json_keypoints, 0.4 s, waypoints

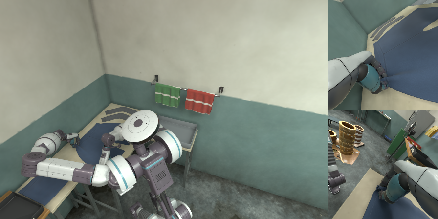R 405 180 821, 0 -1 -100, -50 86 0, 10, tips 22 40 153, 30 68 155, 6 73 155. L 827 288 822, 0 0 -100, -57 82 0, 12, tips 22 -40 153, 30 -72 155, 6 -74 154. Base. Camera -583 404 2093, 62 -51 -59, -64 -77 1
{"right": {"points": [405.6, 181.3, 941.2, 412.9, 167.3, 821.2, 397.6, 193.5, 821.1], "thumb": [22.3, 40.0, 152.9], "index": [29.7, 68.2, 155.1], "middle": [6.0, 73.2, 154.9]}, "left": {"points": [826.7, 288.1, 942.3, 817.8, 301.1, 822.3, 836.3, 274.6, 822.4], "thumb": [21.6, -39.7, 153.2], "index": [29.9, -71.5, 155.0], "middle": [6.1, -73.5, 153.8]}, "base": [0.0, 0.0, 0.000]}

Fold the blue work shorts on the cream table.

{"right": {"points": [407.6, 177.5, 937.2, 411.9, 168.5, 817.2, 401.9, 185.8, 817.2], "thumb": [21.4, 44.9, 153.0], "index": [29.6, 64.6, 154.2], "middle": [6.0, 64.4, 154.8]}, "left": {"points": [828.8, 286.0, 938.2, 823.0, 294.4, 818.3, 834.5, 278.0, 818.2], "thumb": [21.7, -46.3, 153.4], "index": [29.9, -62.2, 154.7], "middle": [6.1, -66.7, 154.4]}, "base": [-0.3, -0.4, 0.000]}
